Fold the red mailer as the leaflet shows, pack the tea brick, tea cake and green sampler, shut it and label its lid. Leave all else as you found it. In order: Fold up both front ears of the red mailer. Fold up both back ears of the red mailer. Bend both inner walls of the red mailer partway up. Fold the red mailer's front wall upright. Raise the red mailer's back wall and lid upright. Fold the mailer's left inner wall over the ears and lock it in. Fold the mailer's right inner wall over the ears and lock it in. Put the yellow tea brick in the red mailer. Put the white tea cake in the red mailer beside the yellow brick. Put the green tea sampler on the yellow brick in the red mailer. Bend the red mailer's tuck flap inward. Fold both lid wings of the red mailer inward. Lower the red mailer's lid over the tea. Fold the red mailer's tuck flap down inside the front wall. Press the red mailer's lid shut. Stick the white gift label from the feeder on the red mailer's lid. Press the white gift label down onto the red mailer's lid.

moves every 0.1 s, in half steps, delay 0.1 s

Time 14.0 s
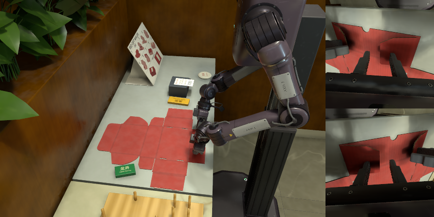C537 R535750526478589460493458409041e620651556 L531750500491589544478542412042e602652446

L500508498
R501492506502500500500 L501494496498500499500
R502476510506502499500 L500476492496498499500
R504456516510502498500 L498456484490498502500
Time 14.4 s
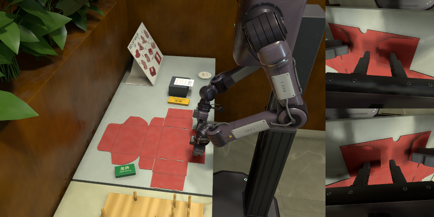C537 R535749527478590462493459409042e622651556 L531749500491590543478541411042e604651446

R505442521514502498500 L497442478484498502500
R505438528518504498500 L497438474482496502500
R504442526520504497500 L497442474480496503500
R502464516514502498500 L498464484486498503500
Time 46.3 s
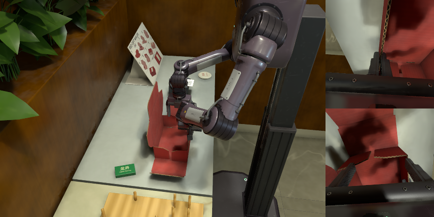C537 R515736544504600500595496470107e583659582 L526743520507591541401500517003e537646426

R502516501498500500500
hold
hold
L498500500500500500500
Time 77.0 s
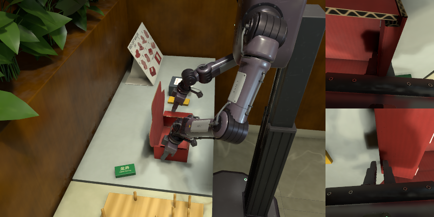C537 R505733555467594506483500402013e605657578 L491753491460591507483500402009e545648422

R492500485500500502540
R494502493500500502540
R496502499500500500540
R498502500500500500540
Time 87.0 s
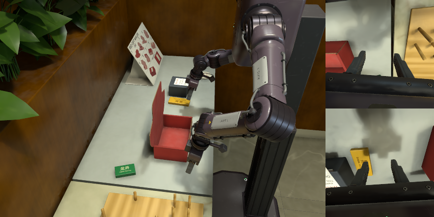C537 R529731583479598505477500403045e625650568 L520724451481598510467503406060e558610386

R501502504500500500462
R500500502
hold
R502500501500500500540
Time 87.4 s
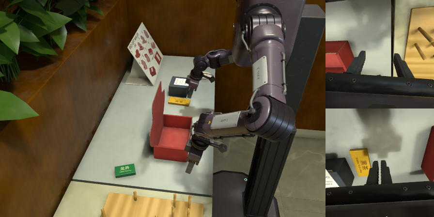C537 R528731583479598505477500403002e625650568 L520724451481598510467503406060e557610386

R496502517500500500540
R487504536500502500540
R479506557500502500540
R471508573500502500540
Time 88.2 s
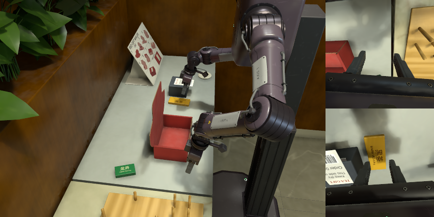C537 R521733602480598505475500403051e612656566 L520724451481598510467503406060e558610386

hold
hold
hold
hold
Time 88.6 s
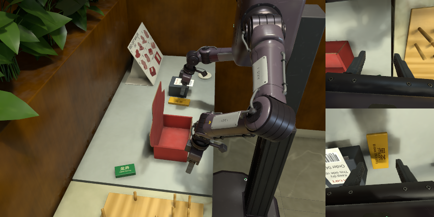C537 R521733602480598506474500403068e612656566 L520724451481598510467503406060e558610386

R500514502
R500530502500498498500
R495548503
R491562504
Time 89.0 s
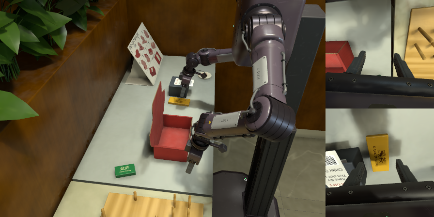C537 R520740602481598505475500403068e610657569 L520724451481598510467503406060e558610386

R489566505
R489560505
R493544504
R497526503
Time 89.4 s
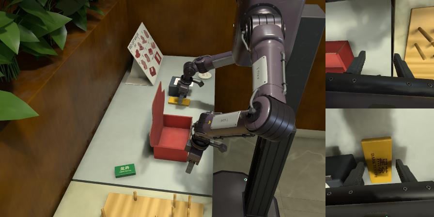C537 R518753603481598505475500403068e604658574 L520724451481598510467503406060e558610386

R500512500
R502502500
hold
R500498502500500502478
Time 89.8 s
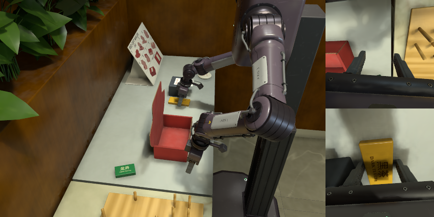C537 R517754603481598505475500403068e603658574 L520724451481598510467503406060e558610386

hold
R502500500
hold
hold
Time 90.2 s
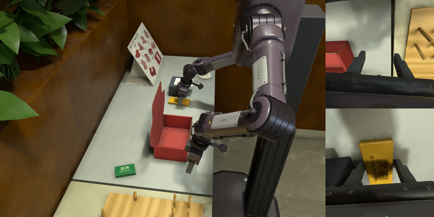C537 R517755603480598506475500403058e603658574 L520724451481598510467503406060e558610386

hold
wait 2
R504480499
R506458499
R504442493
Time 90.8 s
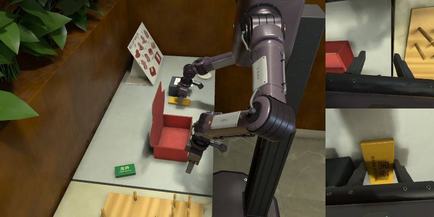C537 R518752603480598506475500403057e605658573 L520724451481598510467503406060e558610386

R506436484
R510438473
R511444456498498500500
R517448421498496500500
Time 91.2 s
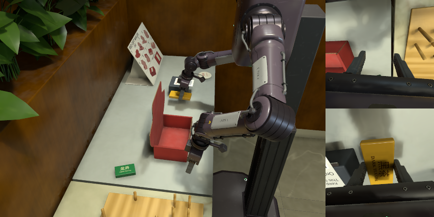C537 R519738598480598505475500403057e612656568 L520724451481598510467503406060e558610386

R521450387500496500500
R522458367
R520470361500496502500
R510486369499494502500
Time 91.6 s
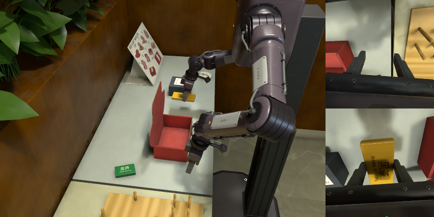C537 R523728572479598505477500403057e622651577 L520724451481598510467503406060e558610386

R492496378498494500500
R466500381
R448500385500496500500
R449498404
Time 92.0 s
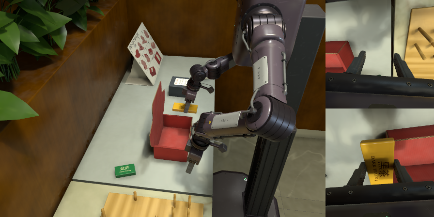C537 R519728546479598505480500402057e605656584 L520724451481598510467503406060e557610386

R460496432498496500500
R479496464
hold
hold
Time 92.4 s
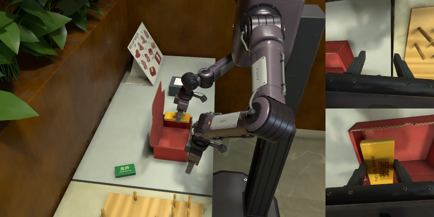C537 R511727533479598504483500402057e596659580 L520724451481598510467503406060e558610386

R503498503500500502500
hold
hold
R499526494500500498500
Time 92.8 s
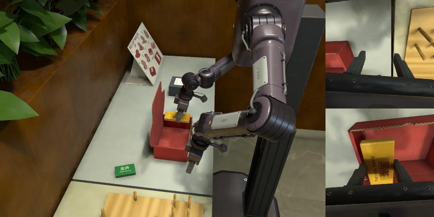C537 R511727533478597504482500402057e596659580 L520724451481598510467503406060e558610386

R496554491
R494572493500500498500
R493582496
R496580499
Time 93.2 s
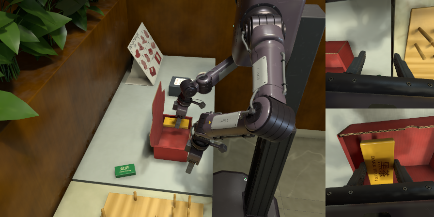C537 R510740531480598504482500402057e594660572 L520724451481598510467503406060e558610386

R499566502
R501542504
R502520501
hold
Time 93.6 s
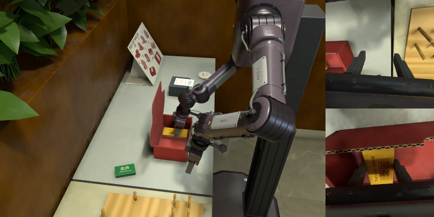C537 R509753531480598504483500402057e591660568 L520724451481598510467503406060e558610386

hold
hold
hold
R502500501500500500510
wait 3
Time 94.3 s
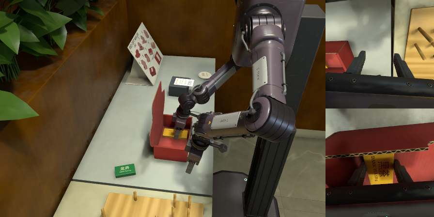C537 R509754531480598504483500402057e591660568 L520724451481598510467503406060e558610386

hold
hold
R500490502
R500472502
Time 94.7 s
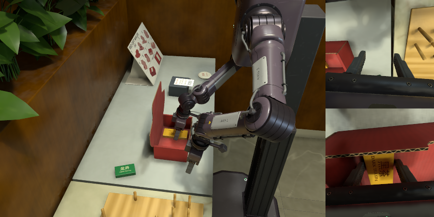C537 R509753531480598504483500402067e591660568 L520724451481598510467503406060e558610386

R502454501
R504438501
R509428502500500502500
R514424505501500504500
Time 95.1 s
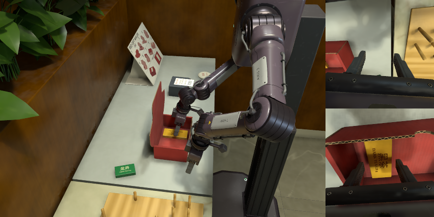C537 R509742531479598504483500402067e595660573 L520724451481598510467503406060e558610386

R520432505501500504500
R524450504501498504500
R523470509500498502505
R522482515500496500500
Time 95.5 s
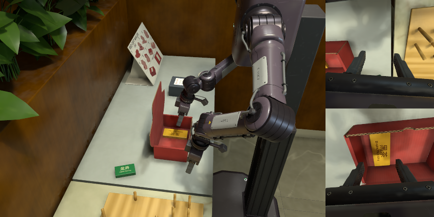C537 R513729532476597504483500401067e598658581 L520724451481598510467503406060e558610386

R522488523500494500509
R520490532500494500500
R519490541500496498505
R519492551500494498500
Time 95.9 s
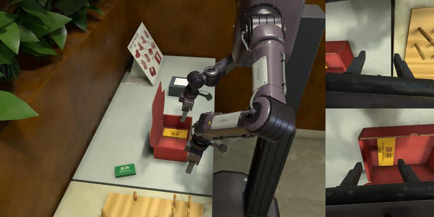C537 R518726538477597503487500401080e605656584 L520724451481598510467503406060e558610386

R519494559500494500504
R519494565500496500500
R517492574500496500504
R517492582500494500500
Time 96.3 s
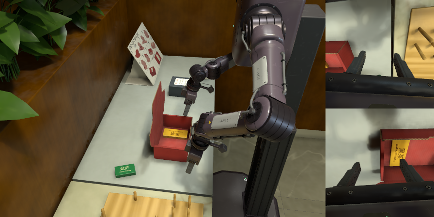C537 R521725551477597502491500400088e617652582 L520724451481598510467503406060e558610386

R515494593500494500504
R515496599500494500500
R515496608501496498504
R515496618501496498500e481510426
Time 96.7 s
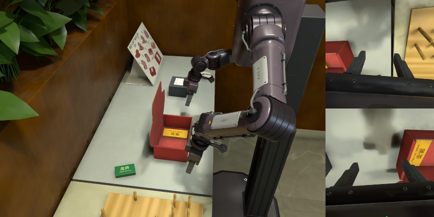C537 R524724572478597501496500400096e624650567 L520724451481598510467503406060e558610386

R516498626500494500504
R517498632500494500500
R517498638501496498504
R516498644501496498500
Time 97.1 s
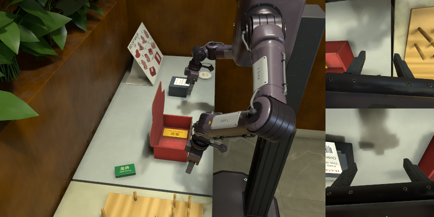C537 R527723599478598500500500400104e609656555 L520724451481598510467503406060e557610386

R518498650500494498504
R517498657500494498500
R516498643
R512496612502498500500
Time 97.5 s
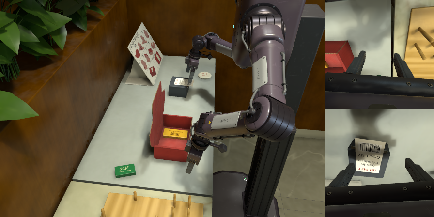C537 R530723632479598498504499400108e588660570 L520724451481598510467503406060e558610386

R510496572
R505496530
L501500498
R502498500500500500500
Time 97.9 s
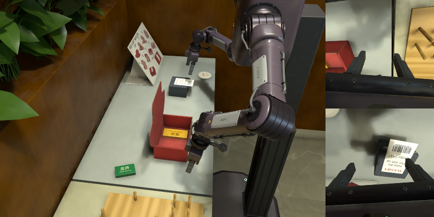C537 R531723645479598499505500400108e586660578 L520724451481598510467503406060e558610386

hold
hold
B500496495
B501485481
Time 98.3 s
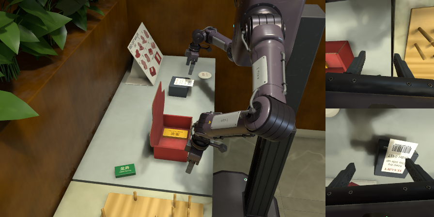C537 R532723645479598498505500400108e586660579 L520724451481598510467503406060e557610386

R502500501 B501471463
B501460450
B501456445
B501460450
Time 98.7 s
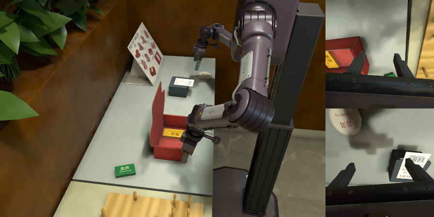C537 R550723665480598501493500400108e598660595 L515724474482598513456503410060e543610408

B501471464
B501487483
hold
hold
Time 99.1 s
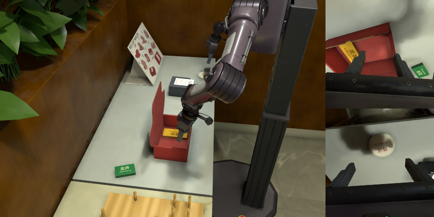C537 R567724681479598502484499401108e604660601 L514723494483598513448502415060e537609420

hold
hold
hold
hold
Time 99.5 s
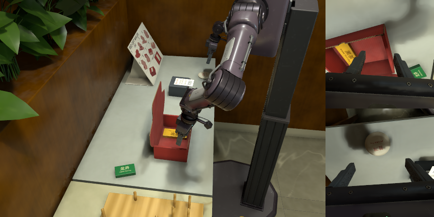C537 R565723678480598503484500401108e604660602 L513724491483598514448503415060e537610419

hold
hold
hold
R498528496
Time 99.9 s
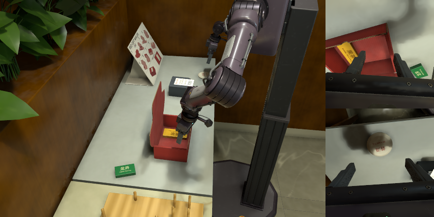C537 R566723679480598503484500401108e605660602 L514724492483598514448503415060e537610420

R496562497
R498584496
R496594497
R493592499503502501500
